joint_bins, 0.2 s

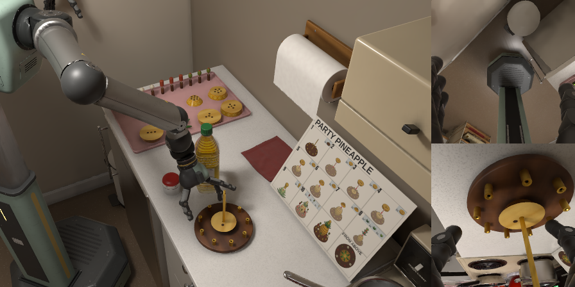R joints 78 137 -122 103 -44 -28 86, -51 -750 91, -21 -42 -88, 84 -53 5, 97, tips 0 -58 145, 23 102 129, 0 56 146, -23 102 129. L joints 122 19 -124 92 -66 30 -110, 570 123 308, 0 0 -100, 0 -100 0, 126, tips 0 76 145, 23 -74 147, 0 -74 147, -23 -74 147. Torso joints 922. Base. Camera -814 -1051 1113, 69 24 -68, 33 -94 0

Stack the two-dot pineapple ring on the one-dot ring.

93 139 105 159 194 122 92 222 128 123 128 128 128 128 128 132 128 128 128 128 128 127 128 127 128 128 128 255 128 128 128 128 128 128 128 128 128 128 128 128 128 128 128 128
